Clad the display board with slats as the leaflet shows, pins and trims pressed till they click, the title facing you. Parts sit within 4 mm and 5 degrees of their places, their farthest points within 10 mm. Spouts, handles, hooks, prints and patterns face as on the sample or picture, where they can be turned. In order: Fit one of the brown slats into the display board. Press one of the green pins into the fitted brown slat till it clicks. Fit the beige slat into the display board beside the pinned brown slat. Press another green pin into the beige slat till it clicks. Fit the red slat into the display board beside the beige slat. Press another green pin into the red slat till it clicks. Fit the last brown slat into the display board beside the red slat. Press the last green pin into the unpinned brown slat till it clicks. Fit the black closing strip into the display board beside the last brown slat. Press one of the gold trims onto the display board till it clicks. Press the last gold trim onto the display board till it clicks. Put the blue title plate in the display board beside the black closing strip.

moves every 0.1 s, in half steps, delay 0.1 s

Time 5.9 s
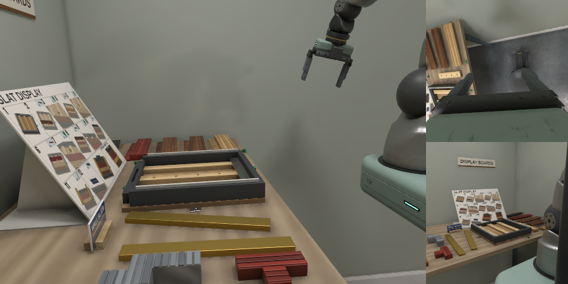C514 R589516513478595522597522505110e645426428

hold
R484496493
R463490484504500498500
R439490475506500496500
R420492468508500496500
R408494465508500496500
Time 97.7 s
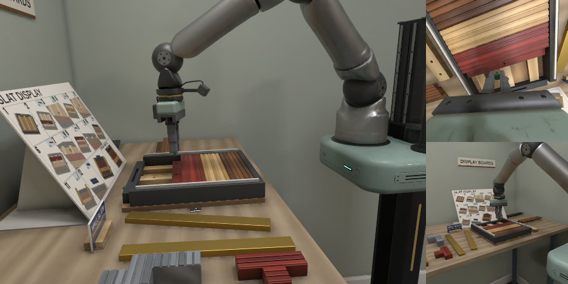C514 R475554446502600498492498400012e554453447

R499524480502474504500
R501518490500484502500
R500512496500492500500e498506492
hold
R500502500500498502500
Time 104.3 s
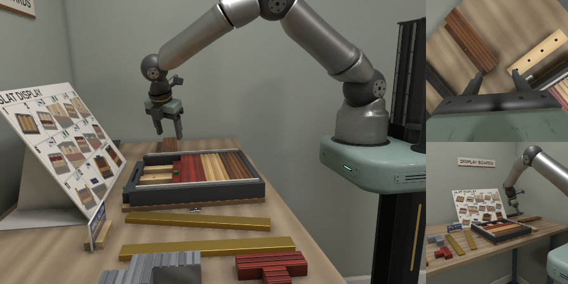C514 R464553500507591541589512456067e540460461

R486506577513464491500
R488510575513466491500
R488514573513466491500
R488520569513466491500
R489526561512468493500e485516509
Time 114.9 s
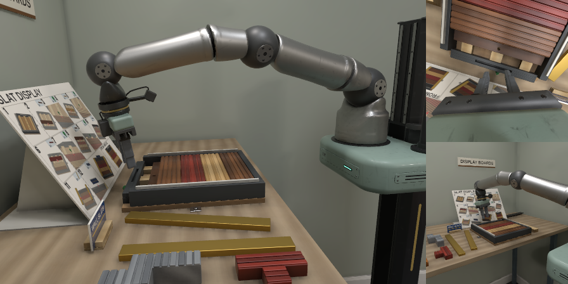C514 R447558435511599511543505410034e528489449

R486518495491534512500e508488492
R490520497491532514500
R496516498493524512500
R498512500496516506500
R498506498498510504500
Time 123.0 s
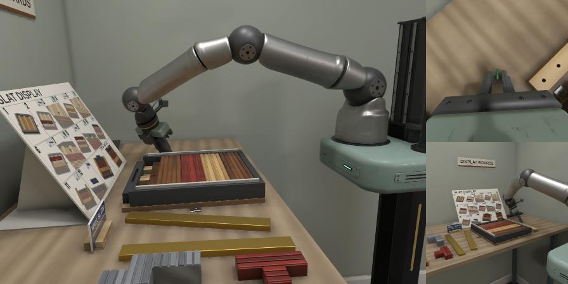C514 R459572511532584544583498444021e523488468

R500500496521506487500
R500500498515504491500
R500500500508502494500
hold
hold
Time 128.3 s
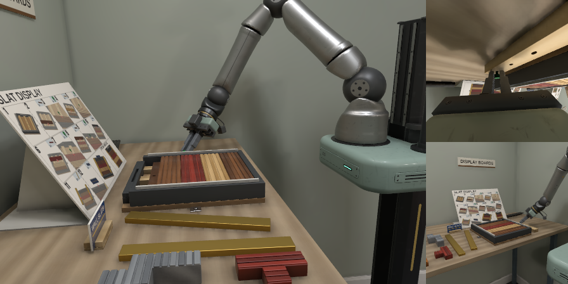C514 R477567493452572449573500431012e555450521

R500502500519512479509
R500502500521512477500
R500504500521514475500
R500504500521514475509
R502502500521514475500
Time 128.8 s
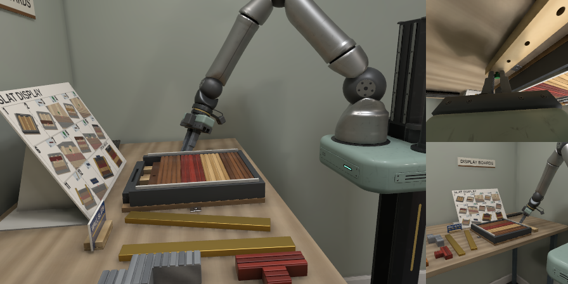C514 R477568493464588468565499424013e553445502

R502502500519514475500
R500502500517514475500
R500502500517514473500
R500500500517514473500
R500500500517514473500
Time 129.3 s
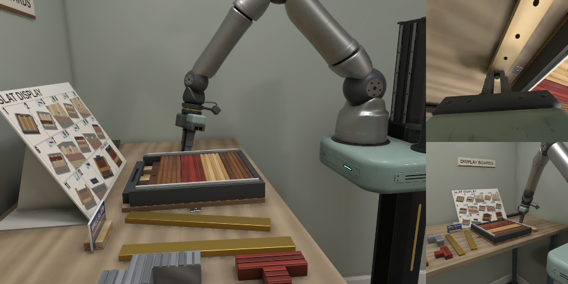C514 R477568494484598489554499416013e548447479

R500500500515514473500
R500500500515512473500
R498500498513512475500
R498500498511510481500
R496502498507506486500
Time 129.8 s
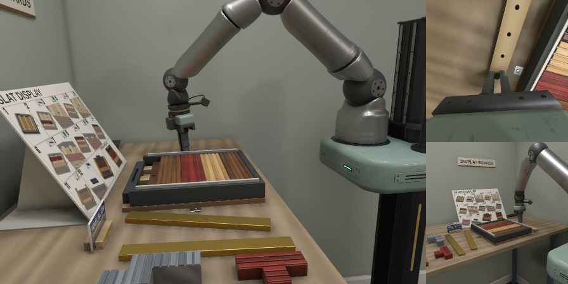C514 R477567493510599505543500410013e541457466

R492502498
R488502495
hold
hold
hold
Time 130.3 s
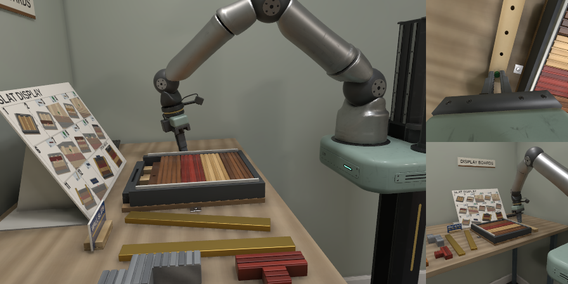C514 R476567493517598508540500409013e538461464

R494502498498500502490
hold
hold
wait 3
R494476498
R494450492498502504500e520478495
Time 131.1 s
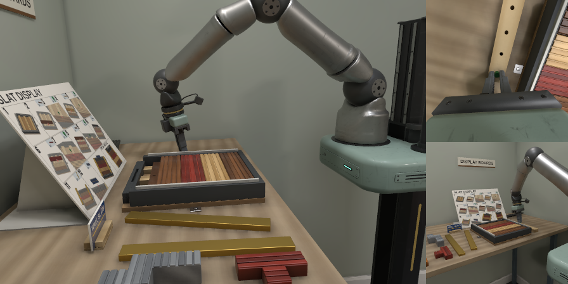C514 R476568493517598508540500408012e538461464

R491434474498508506500
R487436449498512508500
R478450427498514508500
R473470408498514508500
R471486398498514508500
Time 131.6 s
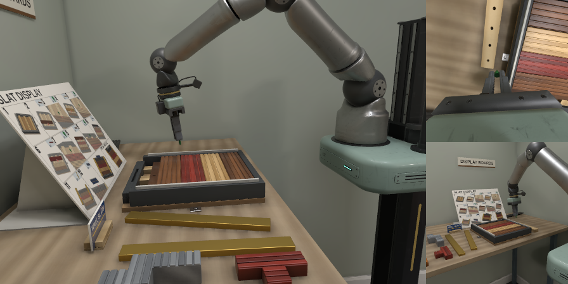C514 R472552483512599505533501405012e544455461

R471494396497514510500
R471500398497514510500
R471506398497514510500e500522454
R471516404498514508500e496530454
R475526413498514508500
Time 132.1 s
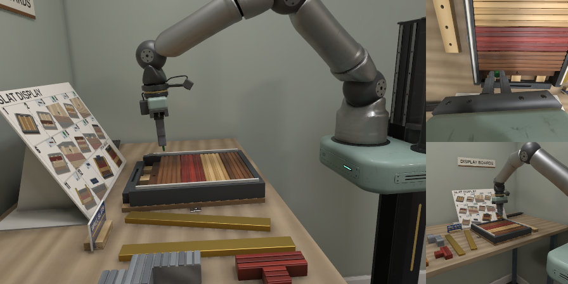C514 R464551454504600502519501402012e546459449

R483534441498512508500
R492532468498506506500
R495522488498504502500
R498512496
R500504498
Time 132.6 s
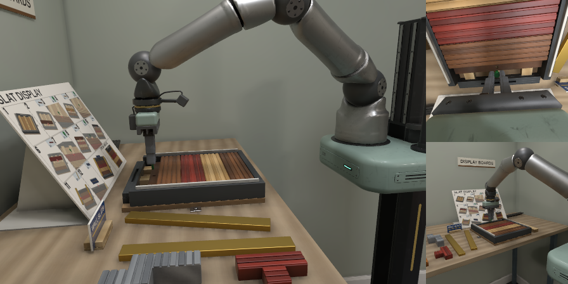C514 R460558440499600500510500401012e544465443

hold
hold
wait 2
R502508502500500506500
R504518504500500508500
R504520502500500506500
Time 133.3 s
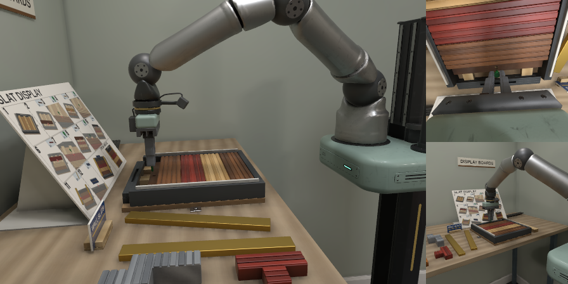C514 R460560440498600500510500400012e545465443

R500522500
R500524500
R500526502
R500532502
R500532502
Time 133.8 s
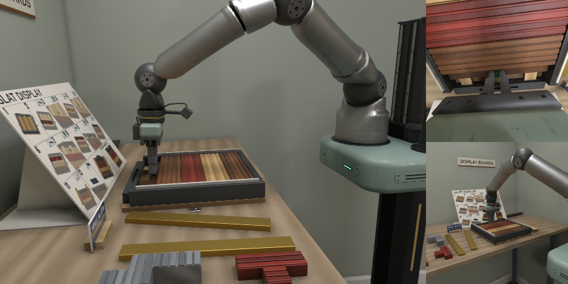C514 R461565440495600500510500400012e544465442

R500532500
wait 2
R500526502
R500528502
hold
R500526500
R500516500
R500504500
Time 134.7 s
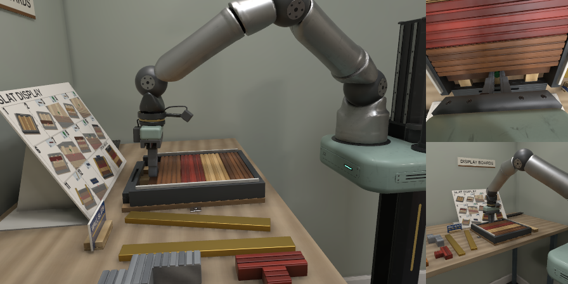C514 R461566440495600499510500400012e544466442

R500500502
R500498502
hold
hold
R500498500500500500510
hold
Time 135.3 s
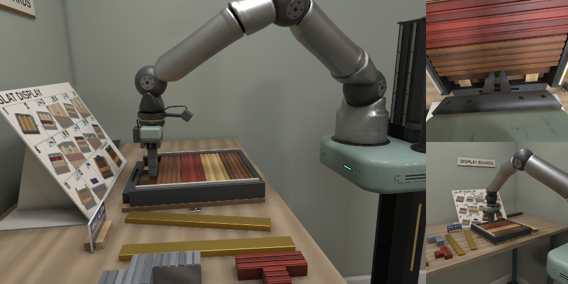C514 R461566440495600499510500400013e544466442

R500498500
hold
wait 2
R500474502502496500500
R498444504502490502500
R491422512506480508500e526466505
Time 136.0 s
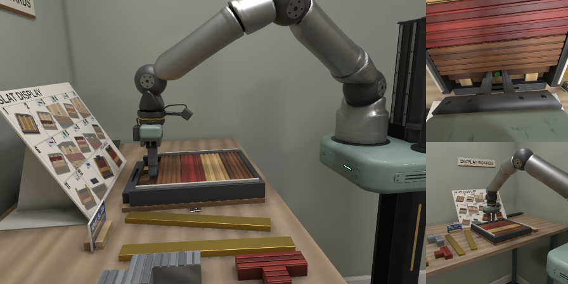C514 R461564441495600500511501401022e545465442

R483414523509472511500e526464509
R470416540511468511500e515470521
R457428560511466511495e500480530
R448446571511466511500
R442460577513466511497
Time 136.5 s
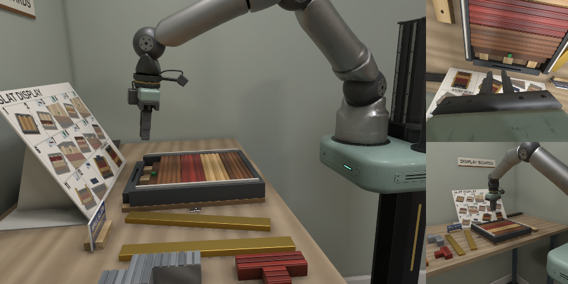C514 R454542449485599505536510407017e549456447

R438470583515466511500
R438480583515468511497
R437488585515468511500
R435492585518468509500
R435496585518468509500
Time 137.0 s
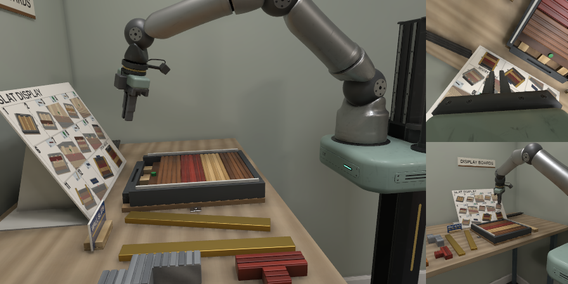C514 R437534472473595512561527426011e541459459

R437500585518468509497
R437502587520468509500
R435506585520470507495
R435512585520470507500e462556546
R437518585522470507500
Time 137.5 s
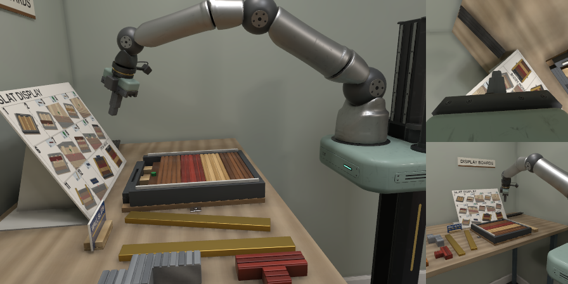C514 R419534496461590519578543454000e531469472

R440524583524470507500
R440532581524470507500
R442546575524470507500
R450560565524472505500
R461576550526474505500
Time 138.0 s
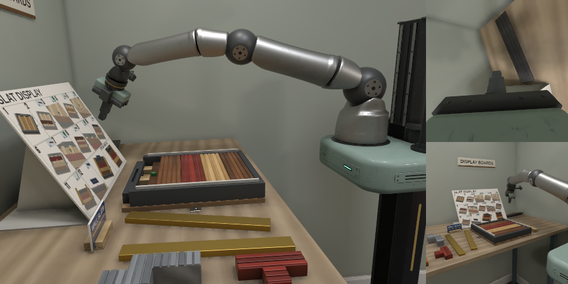C514 R403542518450583525584554488000e521489488

R472584537524476505500
R483570517518480503500
R492552508514486503500
R496528502508492502500
R500514500
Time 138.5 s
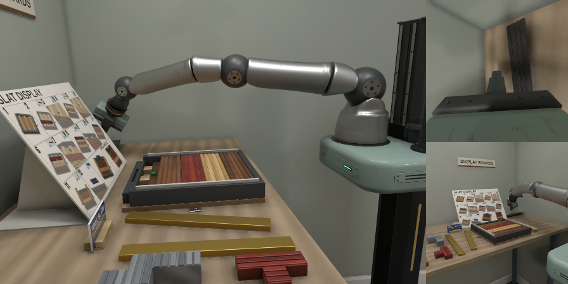C514 R396561527442576529581556516000e518504492

R500504500502500500500
hold
R500500498500500500500
hold
hold
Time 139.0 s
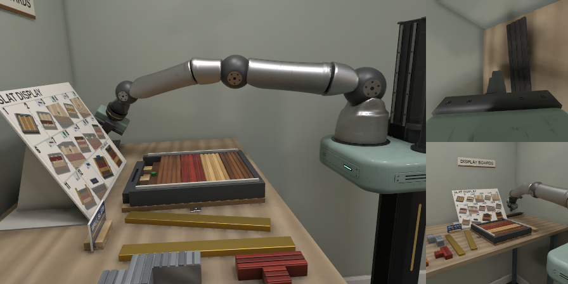C514 R396563527441575530581556518000e518504492

R500518498
R502536498
R508538498
R514526499
R526512501500502502500
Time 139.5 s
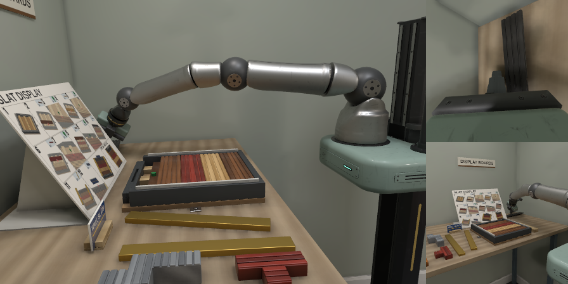C514 R397569527442575530581556518000e518505491

R536506508
R544506508
R544504508500500498500
R546504508
R544504508
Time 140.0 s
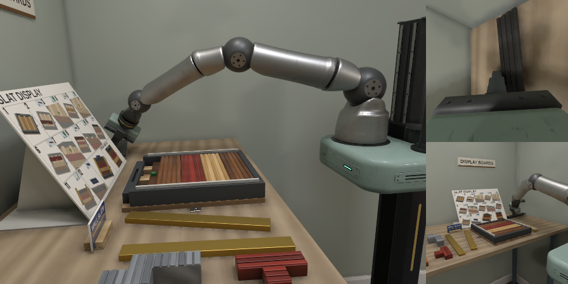C514 R406570528441575530580557518000e520491487

R542504508
R538504506
R524504505
hold
hold
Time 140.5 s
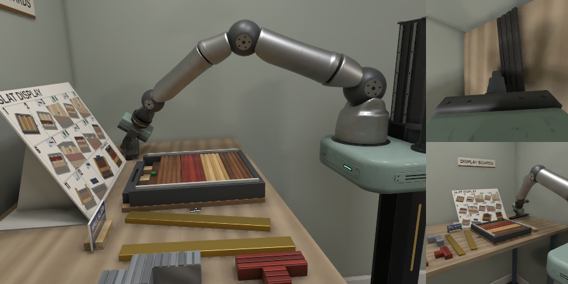C514 R416570530441575530581556518000e524480486

R500488502502500494500
R500472502507502490514
R500466502511502483500e496510470
R502472502515502475533e492524468
R506476502520504471500e491528476
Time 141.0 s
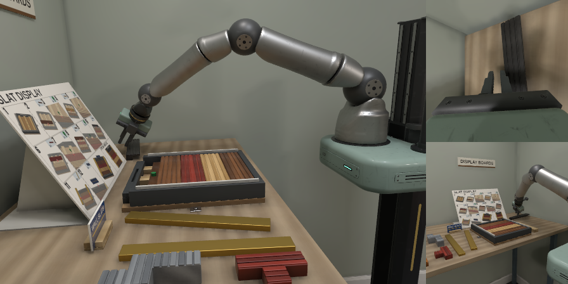C514 R416565530447578534585549520014e524481483

R514476505520504471523e487530481
R520482507520504471500e489530487
R522490509520504471505e490534491
R524496509520504471500
R524500509517502473500
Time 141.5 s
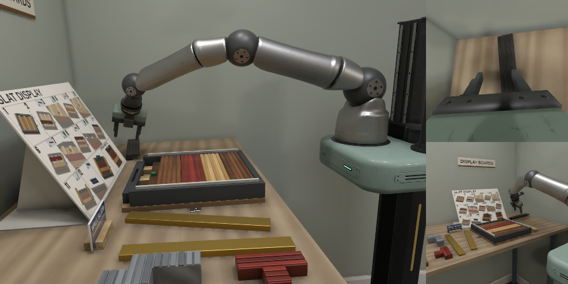C514 R420560532471581550595520523065e521489478

R518502509515502479500
R512504505509502486500
R506504502504502492500
hold
R500502502
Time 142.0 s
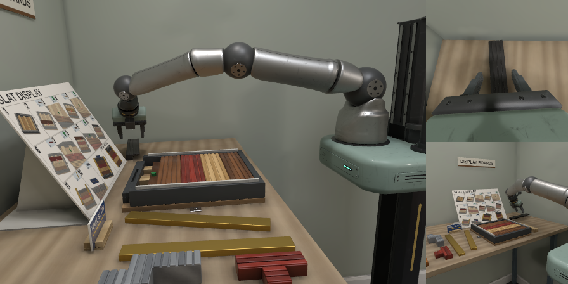C514 R424560533486579560597500522065e519497478

hold
hold
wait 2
R502520498502498500500
R502538498
R500540498
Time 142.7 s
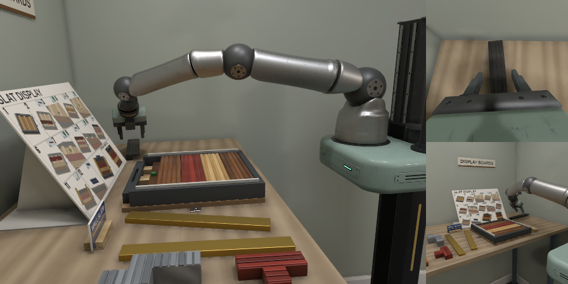C514 R425562533486578560597500523065e519497478

R500530502
R502516500
R500506500
hold
R500500500500500500460
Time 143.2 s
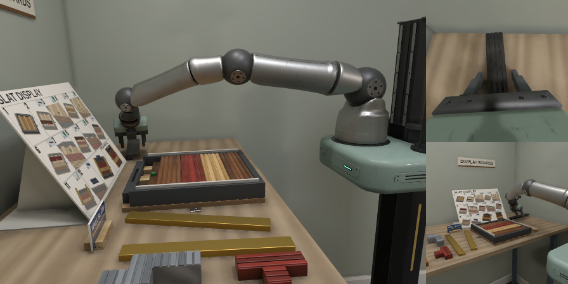C514 R425569533486578561597500523065e518501477

R500500500500498500460
R500498500500498500460
R500500500500500500490
R500500500500500500490
R500500500500500500490
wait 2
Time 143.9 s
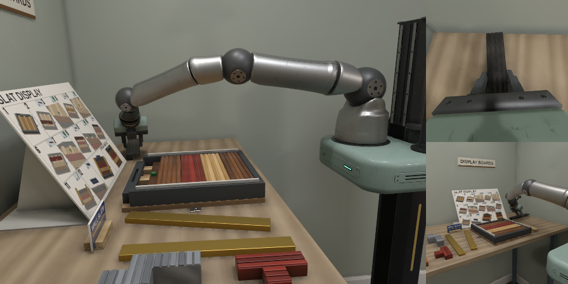C514 R425569533485578560597500524045e518500477

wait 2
R502472496500502498500
R505446486
R514432461500502498500
R523436435502504496500
R531448415502504494500
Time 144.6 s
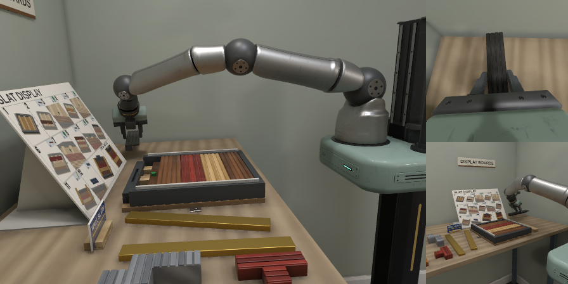C514 R427558527487578561597498522045e520494475

R533466408500504496500
R535478404500504496500
R535484400500504494500e525480435
R535490400500504494500
R535492400500506496500
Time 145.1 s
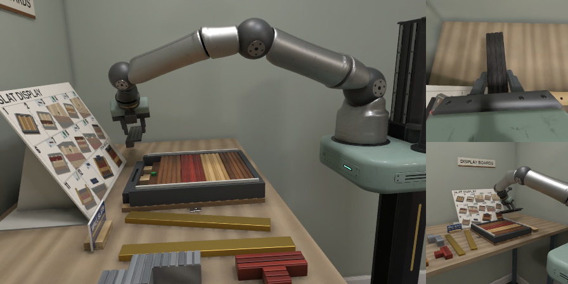C514 R436550501493578562598494519045e527483457

R537496400500506496500
R535498400502504496500
R535498398502504494500
R535498400500504494500
R535500400500504496500e522510455
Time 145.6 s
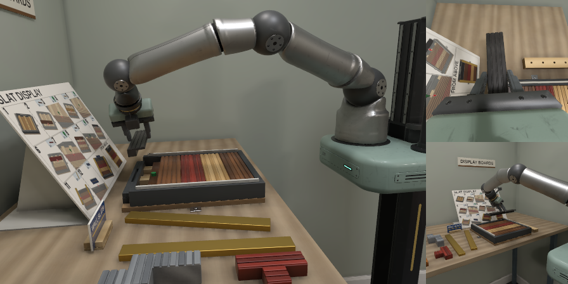C514 R446549473499578563598489514045e534482443

R537502400500504496500e520516455
R535506402500504496500
R533508410500504496500
R526508429500504496500
R517510453
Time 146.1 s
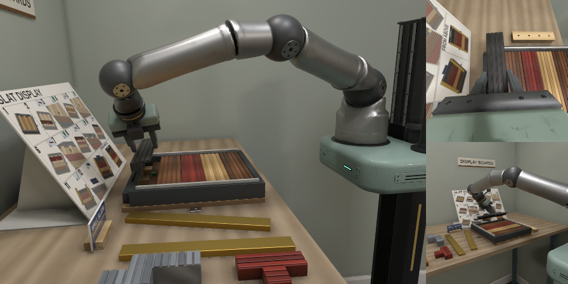C514 R456550446504577563598486511045e539486432

R509508474
R505502488
hold
R500500500500500498500
R500500500
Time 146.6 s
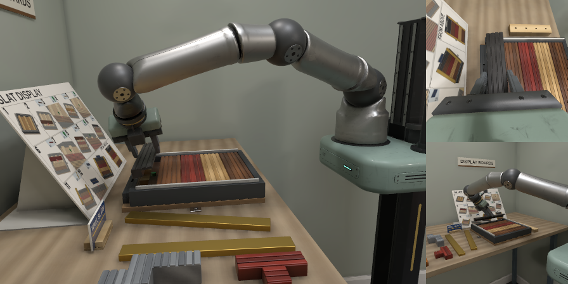C514 R458551441505577563598485510045e540488430

hold
hold
R500510500500500502500
R498520500
R500526500
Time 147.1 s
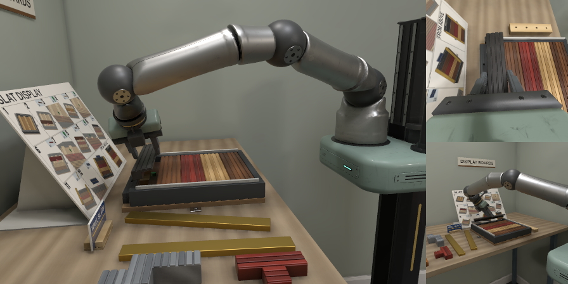C514 R458553441505577563598485510045e539489430

R500532500
R500534500
R500532500
R500518500
hold
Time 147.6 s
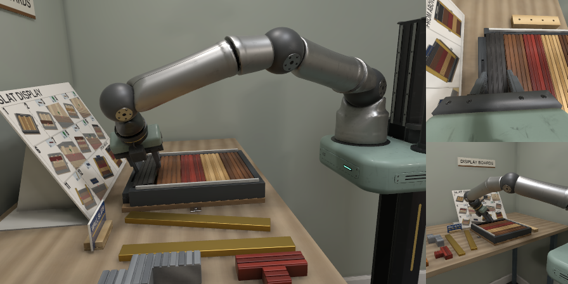C514 R458562441505577563598485510045e539492429

R500500500
hold
R500500500500500500510
R500500500500500500509
hold
hold
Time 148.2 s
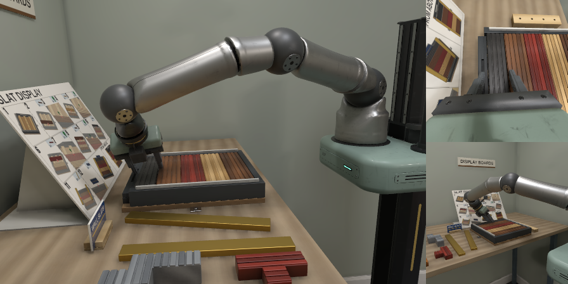C514 R458562441505578563598485510054e538493429

hold
hold
R505486490500492500500
R511472477498484502500
R522472459498476502500
R527478447498468502500e556450461
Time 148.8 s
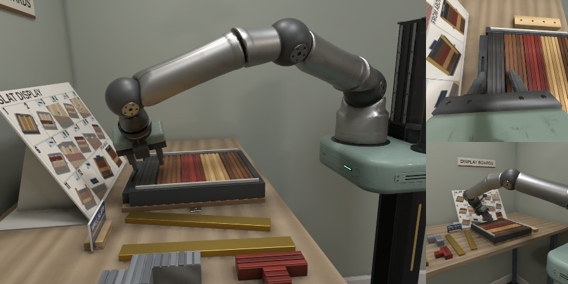C514 R459558438499578562597486519054e542488427

R529486437496464502500
R531490436496464502500
R531494436498464502500
R534496434496464502497
R534498434496466502500
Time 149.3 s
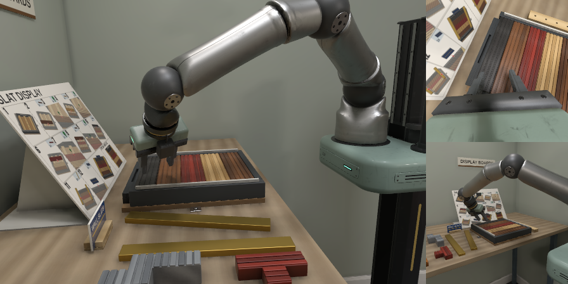C514 R468555421477580556585489551053e558475419

R531498436496466502500
R532500434496464500500
R534498434496464502500e547476488
R533500436496464502500e547478488
R533500436496464502497
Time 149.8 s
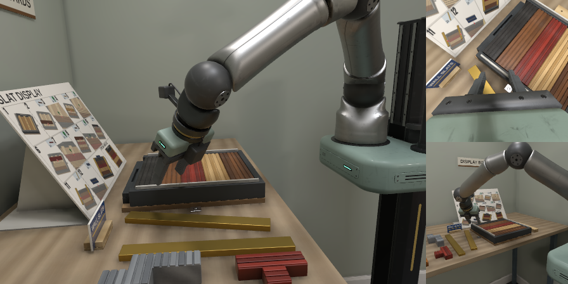C514 R477555402459581542564492577051e571466416

R531500436496466502500
R532502434496464502500
R532504434496464502500
R533506436496466502500
R531506436496464502500
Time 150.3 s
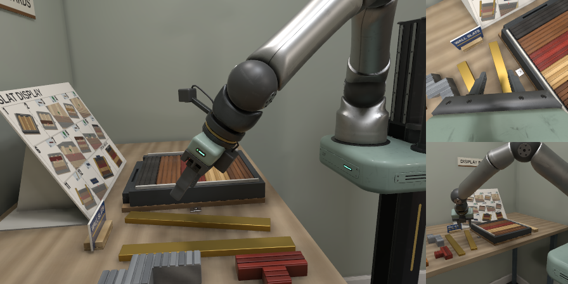C514 R486555384447582522534496594048e581461415

R531508436496464502500
R529514441498466502500
R527518445496468502500
R520520459496474500500
R511518477498482500500
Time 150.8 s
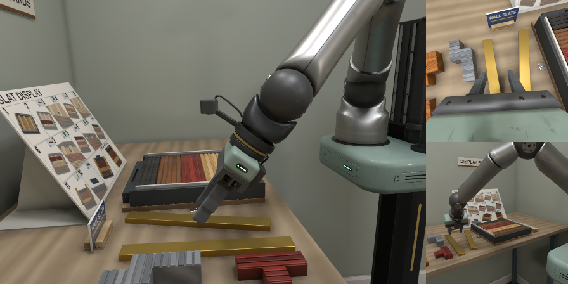C514 R494559368441581502502500600048e585459414

R505514488
R502506496500496500500
hold
R500500502
hold
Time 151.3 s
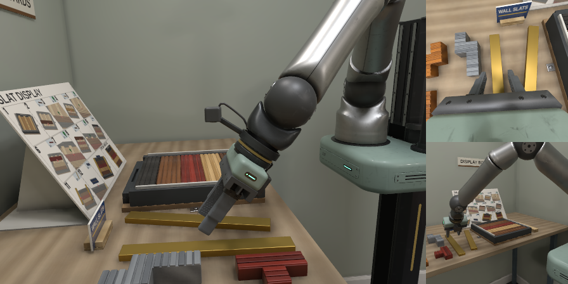C514 R495561366442581497496500600048e585460414

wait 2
R500528498e505518482
R502554498
R502556498
R500538500
R500520500
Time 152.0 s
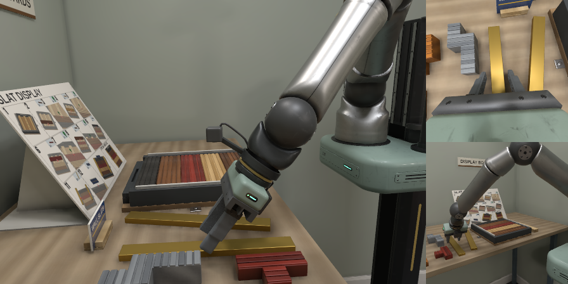C514 R496570365442581498496500600048e586465410

hold
hold
R500500500500500500460
R500500500500500500460
R500500500500500500464
